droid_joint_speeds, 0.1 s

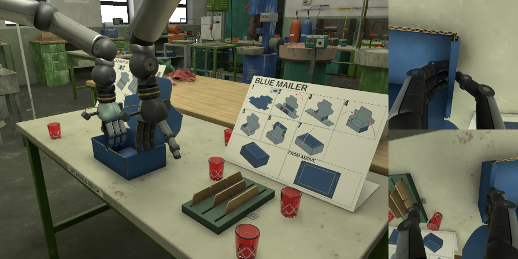R joints 98 28 -123 112 -68 -8 83, 455 -184 882, 5 -16 -99, 3 99 -16, 126, tips 0 -76 145, 23 75 147, 0 74 147, -23 73 147. L joints 80 25 -108 99 -68 -14 73, 464 101 821, 2 -1 -100, 1 100 -1, 10, tips 0 10 143, 23 -18 146, 0 -18 146, -23 -18 146. Torso joints 790. Base. Camera -22 -822 1220, 65 68 -33, 72 -69 -1

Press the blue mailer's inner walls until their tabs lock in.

[0.00, 0.00, 0.00, 0.00, 0.00, 0.00, 0.00, 0.07, 0.000, 0.000, 0.000, 0.000, -0.013, -0.003, 0.000, 0.000, 0.000, 0.000, 0.014, 0.004, 0.01, 0.00, 0.01, 0.00, -0.01, 0.01, 0.00, 0.92, 0.000, 0.000, 0.000, 0.000, 0.016, 0.000, 0.000, 0.016, 0.000, 0.000, 0.016, 0.000, 0.000, 0.000, 0.000, 0.00]
